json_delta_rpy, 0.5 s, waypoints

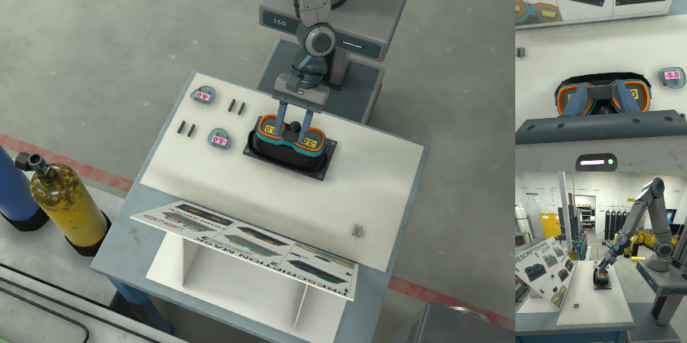R 520 87 100, 59 0 -80, 0 -100 1, 45. Camera 1158 271 1288, -40 -16 -90, -37 93 -1

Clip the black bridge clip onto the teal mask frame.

{"arm": {"position": {"x": -5.6, "y": -0.4, "z": 27.4}, "rotation": {"roll": 0.1, "pitch": -1.3, "yaw": 0.0}, "grip": 0.77}}
